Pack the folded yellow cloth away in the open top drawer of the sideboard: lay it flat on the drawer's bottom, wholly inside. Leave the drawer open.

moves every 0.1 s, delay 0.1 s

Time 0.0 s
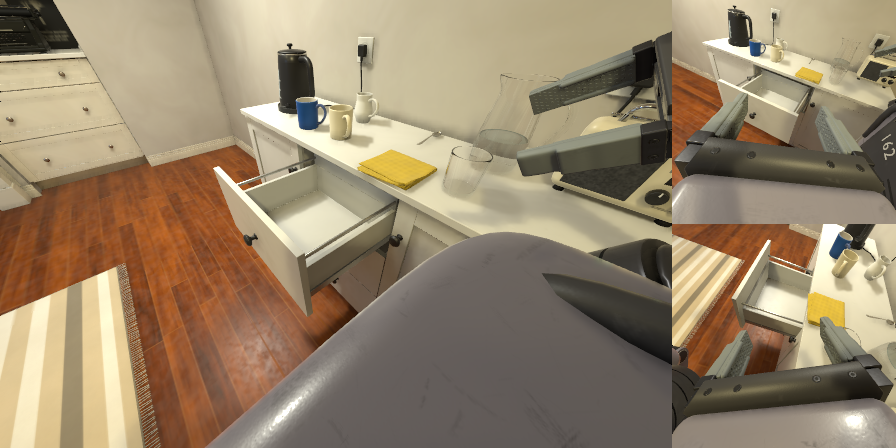C541 R556523315438555556545466583094e625556278 L442518275541521589590503457094e385552182

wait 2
R500500502499500500500
R499500506498500500500e500498507
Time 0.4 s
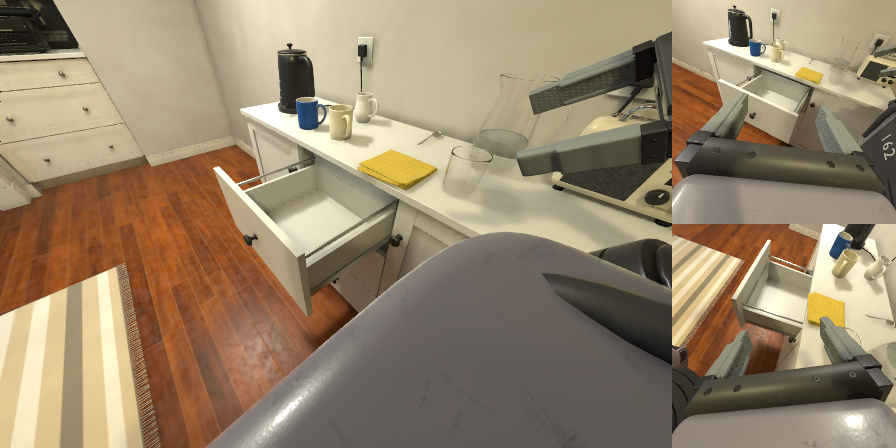C541 R556523316438555556545467583094e625556278 L442518275541521589590503457094e385552182

R498501511497499501500e498498512
R497501515495499501500e498497518
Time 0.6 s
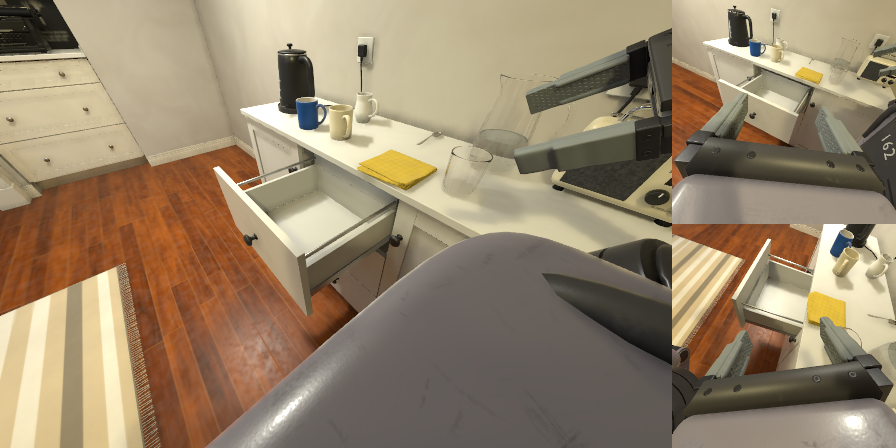C541 R555523317438556555545468584094e625556281 L442518275541521589590503457094e385552182

R495502518493500501500e497495522
R493503522492500500500e496493525
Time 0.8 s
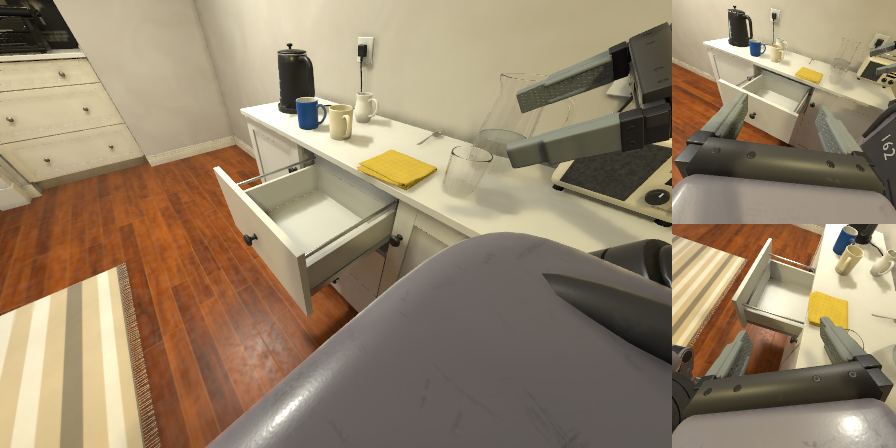C541 R554523321437558552544473585094e624554285 L442518275541521589590503457094e385552182

R491505526491500499500e494492529
R488508530490501497500e493489531
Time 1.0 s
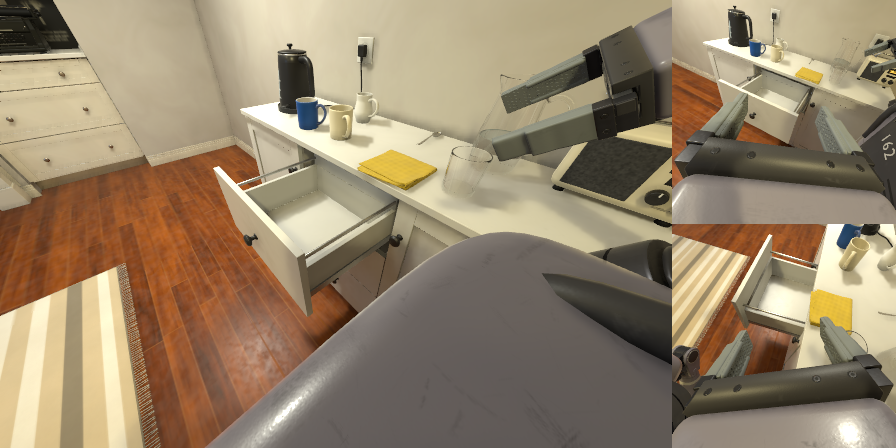C541 R552525328438563546544479587094e623553291 L442518275541521589590503457094e385552182

R485511533490502495500e490487534
R483514535490502494500e488486533
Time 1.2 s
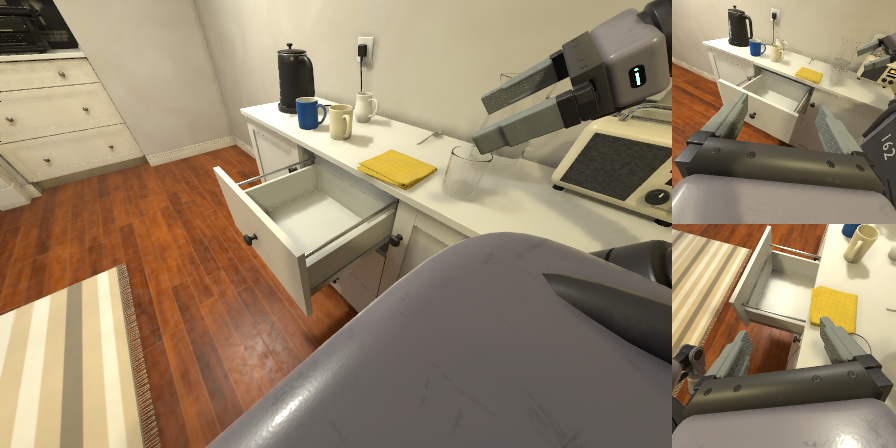C541 R549527333440567543544483588094e621550298 L442518275541521589590503457094e385552182

R481517536489503492500e485484535
R479520536489505489500e482481536
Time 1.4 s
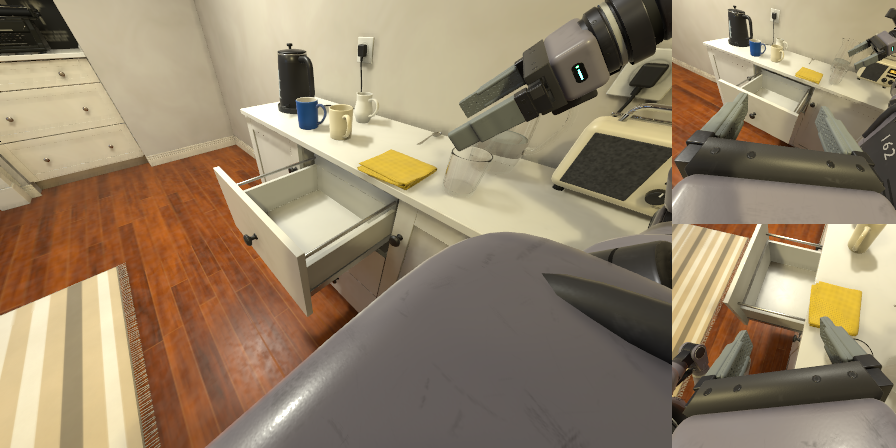C541 R545530340444574538545488588094e618547305 L442518275541521589590503457094e385552182

R478523536491507486500e480480535
R479525535492508484500e479476533
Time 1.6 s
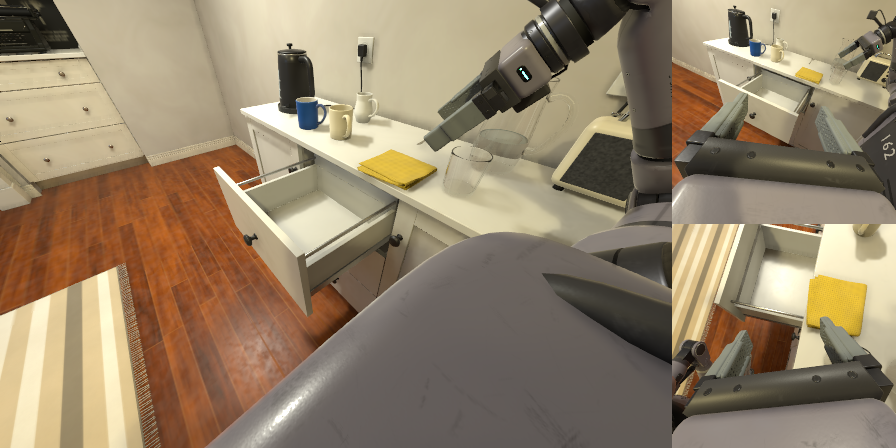C541 R540536350456583535549489587094e614543312 L442518275541521589590503457094e385552182

R481527534494509482500e476475531
R484527533496510480500e473476529
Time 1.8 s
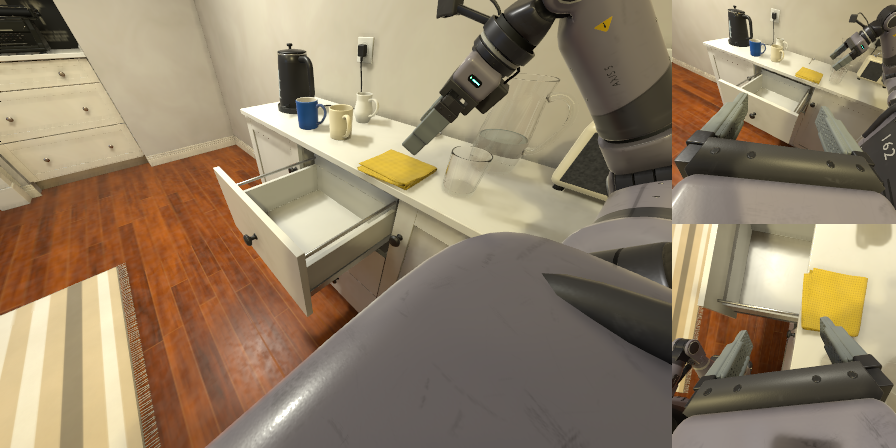C541 R536542356470589533553486584094e609537319 L442518275541521589590503457094e385552182

R489526532499511478500e472476525
R494523531502512478500e473473521
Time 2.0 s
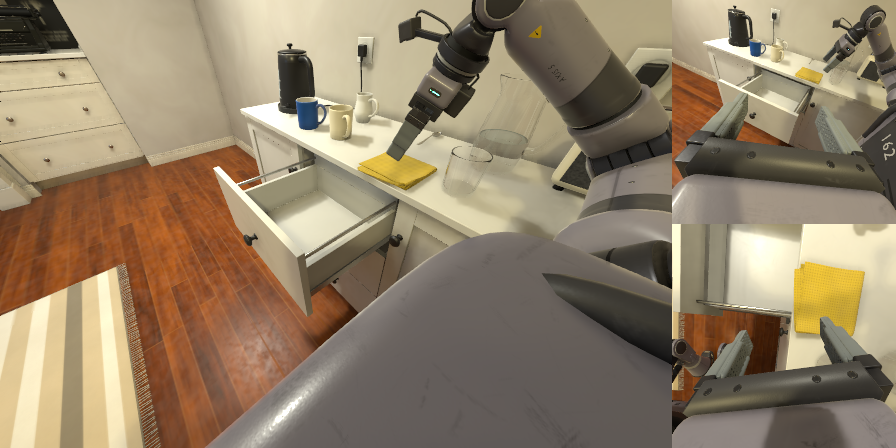C541 R534547363487593535556478580094e603532325 L442518275541521589590503457094e385552182

R499519530505512477500e474472517
R503515529507512477500e473474515
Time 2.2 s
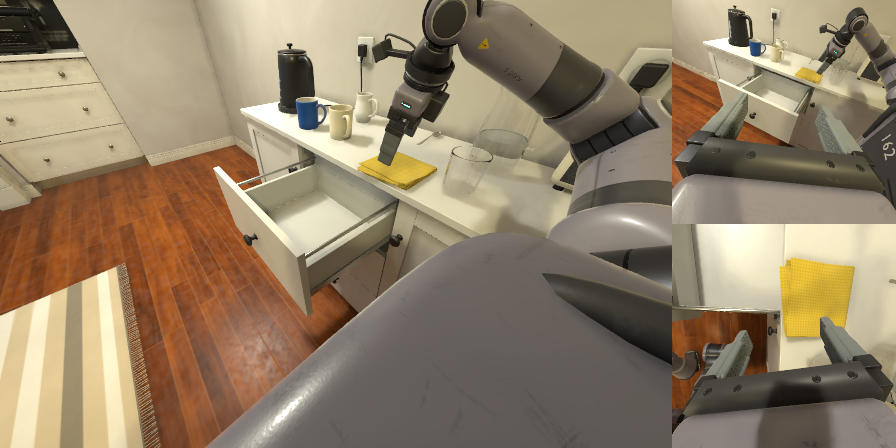C541 R534551369506592539558465574094e597527328 L442518275541521589590503457094e385552182

R507510527508511478500e474476512
R509504525510510480500e477477508
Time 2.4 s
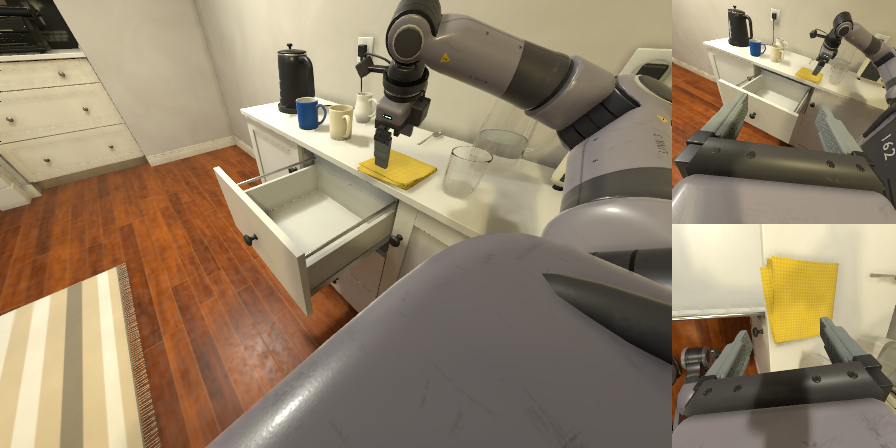C541 R535553374519589542558455568094e592522331 L442518275541521589590503457094e385552182

R511500523511510481500e478478506
R511496521511509482500e479481505
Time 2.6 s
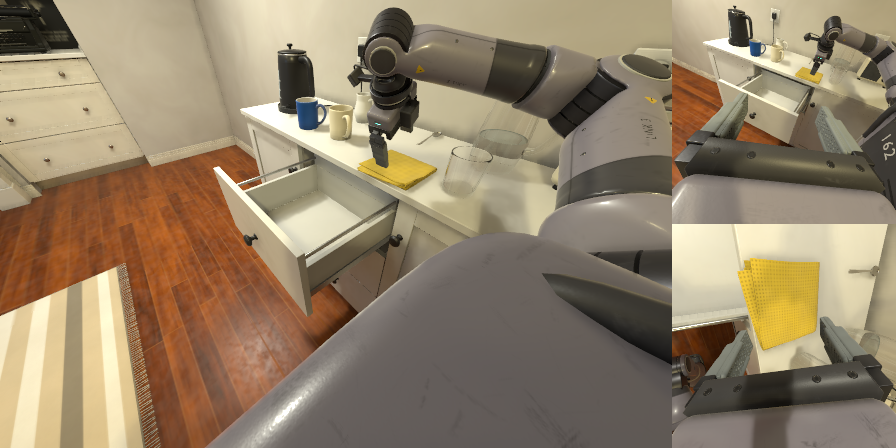C541 R537553379534582547555442560094e587517332 L442518275541521589590503457094e385552182

R511493518510508485500e482483503
R510492514510506487500e485486501
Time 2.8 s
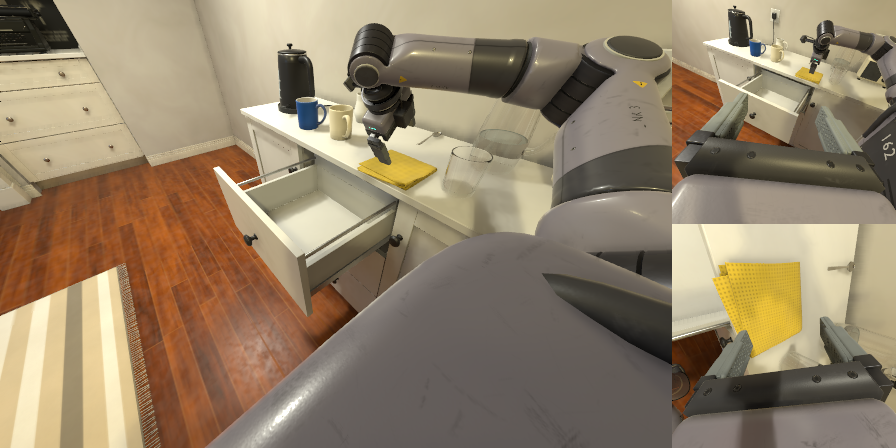C541 R539552383546573550551432553094e583513333 L442518275541521589590503457094e385552182

R509492511508505489500e487489501
R506493508506503492500e491491500
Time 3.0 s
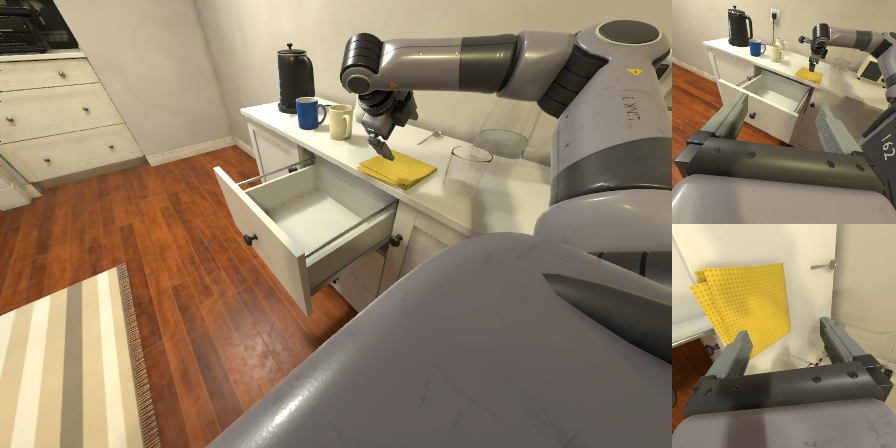C541 R542550386555565553546424545094e580511333 L442518275541521589590503457094e385552182

R504495506504502495500
R502497503
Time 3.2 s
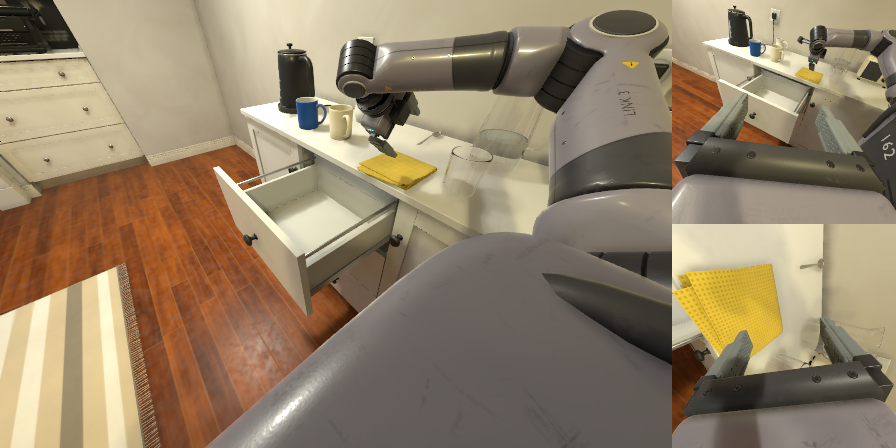C541 R542549386557562554545422543094e579509333 L442518275541521589590503457094e385552182

hold
hold
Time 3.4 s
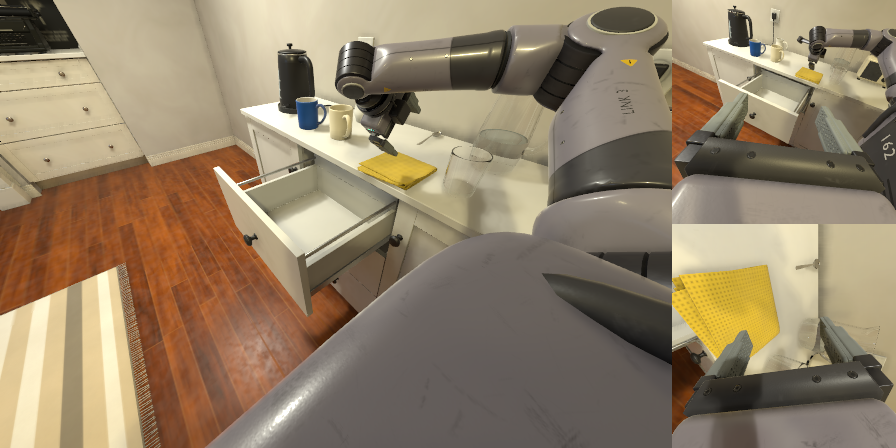C541 R542549387557562554545421542094e579509333 L442518275541521589590503457094e385552182

R505503508500501500500
R511506517500502500500
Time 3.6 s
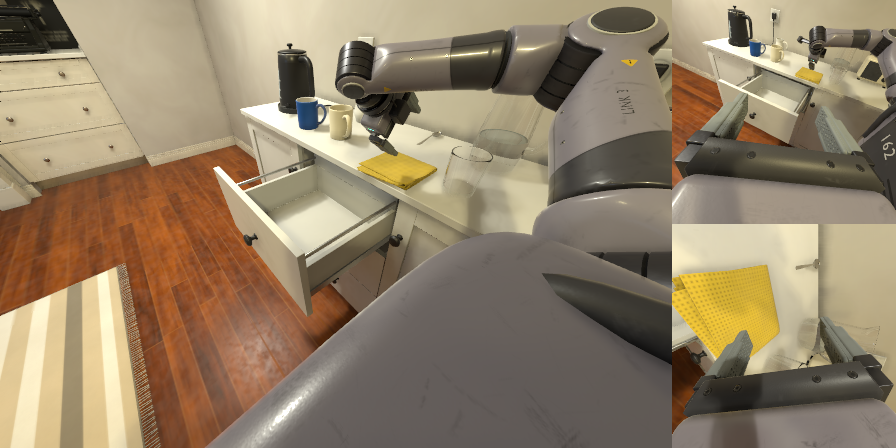C541 R544549389558562553545421542094e579510333 L442518275541521589590503457094e385552182

R516512520
R516515518
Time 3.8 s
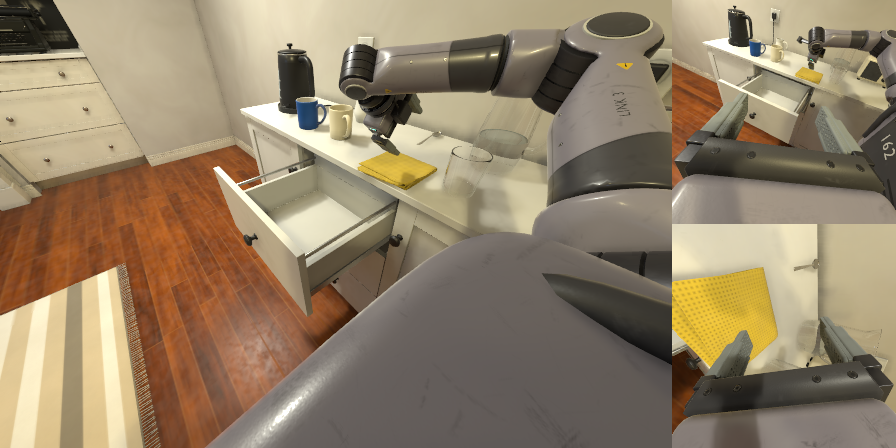C541 R546551392558562553545421542094e580511333 L442518275541521589590503457094e385552182

R515517514e508516503
R512517510e507516503
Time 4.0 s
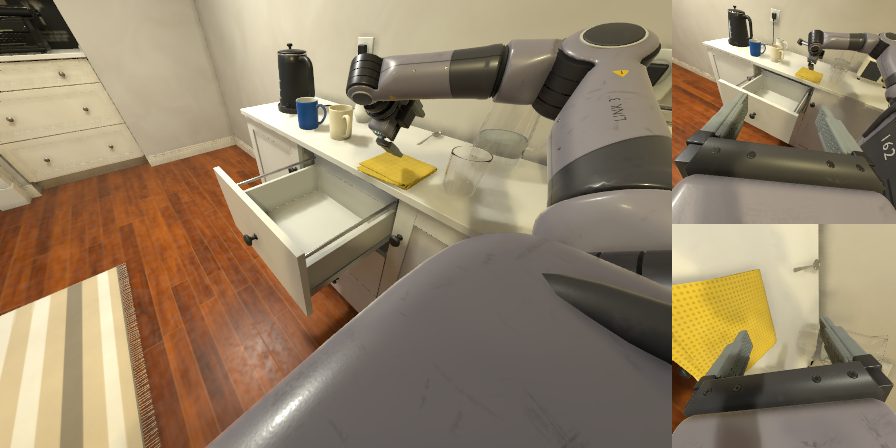C541 R550555396558562553545421542094e581514334 L442518275541521589590503457094e385552182

R508515506e505512502
R503512503e502509502
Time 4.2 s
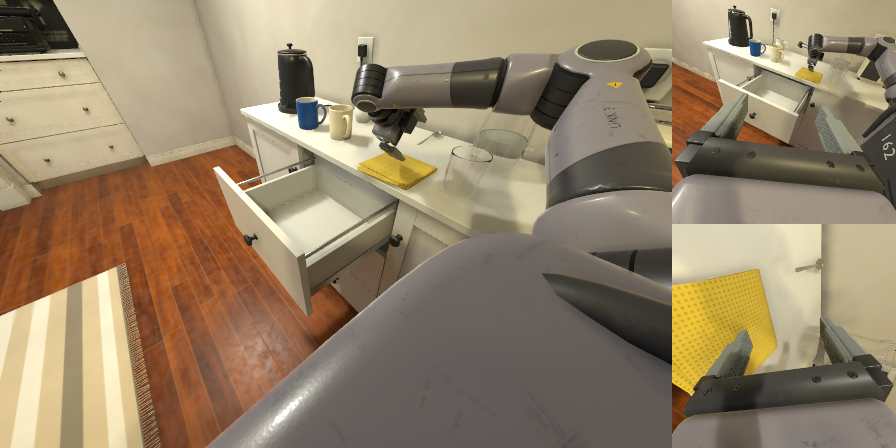C541 R551558397558562553545421542094e583517334 L442518275541521589590503457094e385552182

R501510501e501508502
R501511501e501508502
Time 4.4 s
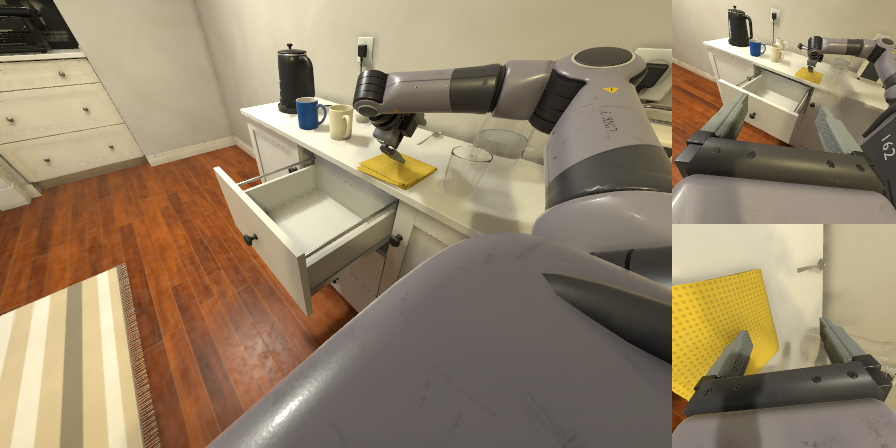C541 R551559397558561553546421541092e583518335 L442518275541521589590503457094e385552182

R502512502
hold
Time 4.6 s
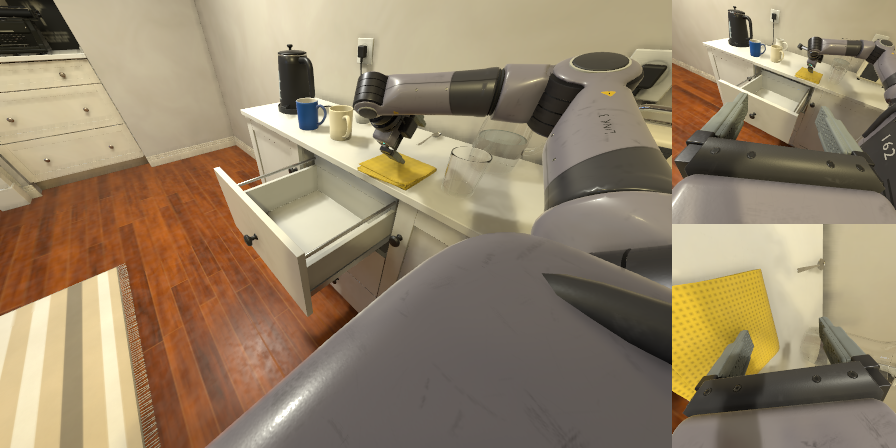C541 R551559397558561554546421541091e583519335 L442518275541521589590503457094e385553182

hold
R498510502
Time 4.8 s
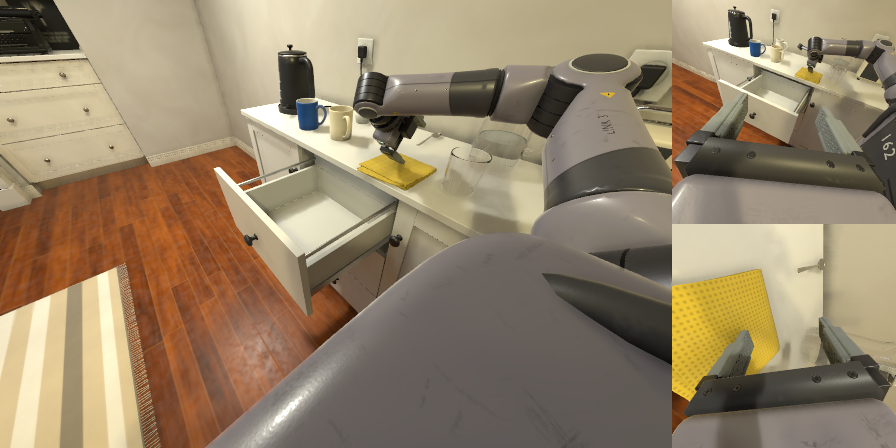C541 R551559397558562553546421541091e583519335 L442518275541521589590503457094e385553182

R494509501
R488509501
